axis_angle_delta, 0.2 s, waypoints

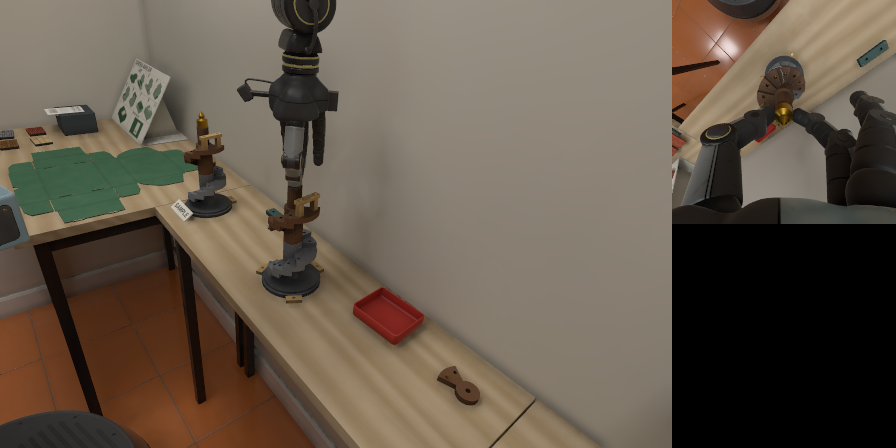R 535 -333 247, 0 -1 -100, 87 49 -1, 20, tips 0 -24 176, 30 94 176, 0 20 178, -30 94 176. Camera -22 -760 550, 74 44 -50, 55 -83 9

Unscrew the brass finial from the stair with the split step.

position: 0.0 0.1 0.0; rotation: 0.02 0.00 1.00 22.0; gripper: 0.4; thumb: 0.0 1.1 -0.3; index: 0.0 0.0 0.1; middle: 0.0 -1.7 -0.7; ring: 0.0 0.0 0.1
